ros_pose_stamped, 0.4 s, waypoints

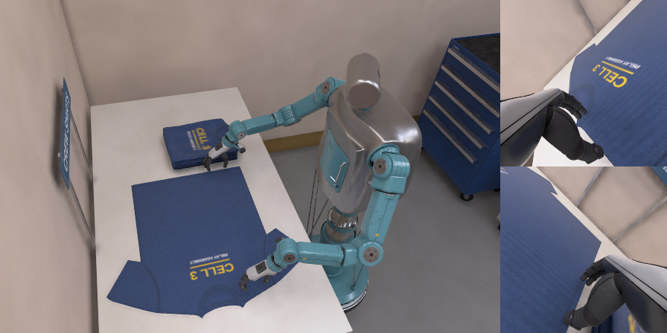R 549 -317 853, 0 0 -100, 100 1 0, 64, tips 15 8 125, 21 86 126, 4 86 125. L 539 328 854, 0 0 -100, -100 -1 0, 63, tips 15 -8 125, 21 -86 126, 4 -86 125. Base. Camera 825 1092 2258, -21 -68 -70, -96 26 4
right_pose: {position: {x: 0.5492, y: -0.3172, z: 0.8532}, orientation: {x: -0.704, y: -0.711, z: 0.001, w: 0.001}}
right_gripper: {position: 0.0637}
right_thumb: {thumb_x: 0.0151, thumb_y: 0.0076, thumb_z: 0.1247}
right_index: {index_x: 0.0211, index_y: 0.0861, index_z: 0.1257}
right_middle: {middle_x: 0.0042, middle_y: 0.0864, middle_z: 0.1253}
left_pose: {position: {x: 0.5394, y: 0.3279, z: 0.8540}, orientation: {x: 0.712, y: -0.702, z: -0.001, w: 0.002}}
left_gripper: {position: 0.0634}
left_thumb: {thumb_x: 0.0152, thumb_y: -0.0077, thumb_z: 0.1247}
left_index: {index_x: 0.0211, index_y: -0.0857, index_z: 0.1256}
left_middle: {middle_x: 0.0042, middle_y: -0.0864, middle_z: 0.1253}
base: {forward: 0.0000, left: 0.0000, turn_left: 0.000}

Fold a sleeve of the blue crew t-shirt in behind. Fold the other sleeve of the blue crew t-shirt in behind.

right_pose: {position: {x: 0.5510, y: -0.3168, z: 0.8162}, orientation: {x: -0.700, y: -0.714, z: -0.002, w: -0.002}}
right_gripper: {position: 0.0642}
right_thumb: {thumb_x: 0.0152, thumb_y: 0.0081, thumb_z: 0.1245}
right_index: {index_x: 0.0210, index_y: 0.0868, index_z: 0.1256}
right_middle: {middle_x: 0.0041, middle_y: 0.0869, middle_z: 0.1253}
left_pose: {position: {x: 0.5402, y: 0.3283, z: 0.8147}, orientation: {x: 0.712, y: -0.702, z: -0.001, w: 0.001}}
left_gripper: {position: 0.0639}
left_thumb: {thumb_x: 0.0154, thumb_y: -0.0081, thumb_z: 0.1245}
left_index: {index_x: 0.0210, index_y: -0.0864, index_z: 0.1256}
left_middle: {middle_x: 0.0042, middle_y: -0.0869, middle_z: 0.1253}
